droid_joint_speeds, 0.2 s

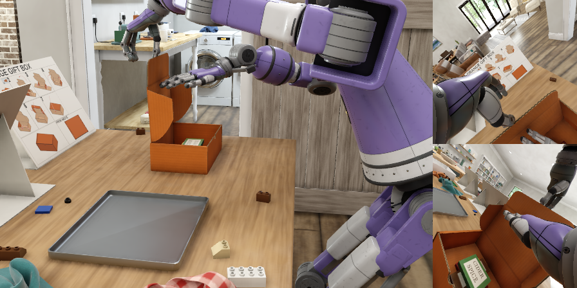R joints 26 55 -1 129 64 -48 -4, 467 -199 944, 32 25 -91, 73 54 41, 30, tips 56 104 74, 27 143 97, 4 153 102, -17 144 98. L joints 129 -13 -86 50 69 -79 58, 603 -177 1082, -4 1 -100, -99 12 4, 47, tips 15 -16 124, 21 -78 125, 4 -79 125, -12 -79 122. Torso joints 415. Base. Camera 129 1193 1248, 18 -94 -29, -98 -19 1

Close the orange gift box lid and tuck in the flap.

[-0.03, -0.02, -0.01, -0.02, -0.01, 0.04, -0.04, 0.69, 0.000, 0.000, 0.000, 0.000, 0.000, 0.000, 0.000, 0.000, 0.000, 0.000, 0.000, 0.000, -0.04, 0.12, -0.02, 0.38, -0.04, -0.08, 0.25, 0.50, 0.000, 0.000, 0.000, 0.000, 0.000, 0.000, 0.000, 0.000, 0.000, 0.000, 0.000, 0.000, 0.000, 0.000, 0.000, 0.00]
